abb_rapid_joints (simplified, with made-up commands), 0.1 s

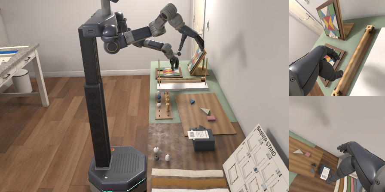R joints -8 107 63 75 -64 -101 -55, 546 -403 537, 3 0 -100, 100 -9 3, 96, tips 15 -12 123, 21 106 124, 4 106 125, -13 107 122, -28 104 102. L joints 54 56 -94 90 19 -91 96, 513 316 137, -1 1 -100, -54 -84 0, 37, tips 15 -21 124, 24 -73 125, 7 -73 125, -10 -40 66, -22 -39 60. Torso joints 759. Base. Camera 347 -1879 1009, -4 89 -46, 100 2 -4
T_ROB_R: MoveAbsJ [-8.2,106.6,63.1,74.8,-64.1,-100.6,-55.2], v10, fine, tool0;
T_ROB_R: g_MoveTo 96.0;
T_ROB_R: Set_thumb [15.0,-12.1,123.1];
T_ROB_R: Set_index [21.1,105.7,124.2];
T_ROB_R: Set_middle [4.0,106.3,125.3];
T_ROB_R: Set_ring [-12.5,106.7,121.6];
T_ROB_R: Set_little [-28.1,104.4,102.2];
T_ROB_L: MoveAbsJ [54.3,55.9,-93.9,89.7,18.9,-90.6,95.8], v10, fine, tool0;
T_ROB_L: g_MoveTo 36.7;
T_ROB_L: Set_thumb [15.0,-21.1,124.2];
T_ROB_L: Set_index [23.8,-72.7,125.3];
T_ROB_L: Set_middle [6.5,-72.9,125.1];
T_ROB_L: Set_ring [-10.0,-40.0,66.0];
T_ROB_L: Set_little [-21.7,-39.2,59.8];
Set_torso [758.9];
Set_base [0.0,0.0,0.0];

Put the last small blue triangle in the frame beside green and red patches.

T_ROB_R: MoveAbsJ [-8.2,106.7,63.1,74.8,-64.2,-100.7,-55.2], v10, fine, tool0;
T_ROB_R: Set_thumb [14.9,-12.0,123.1];
T_ROB_L: MoveAbsJ [44.2,57.3,-91.5,84.0,20.5,-86.9,93.4], v500, fine, tool0;
T_ROB_L: g_MoveTo 37.0;
T_ROB_L: Set_thumb [15.1,-20.8,124.3];
T_ROB_L: Set_index [24.0,-72.2,125.4];
T_ROB_L: Set_middle [6.5,-73.0,125.1];
T_ROB_L: Set_ring [-9.8,-40.1,66.6];
T_ROB_L: Set_little [-21.5,-39.3,59.7];
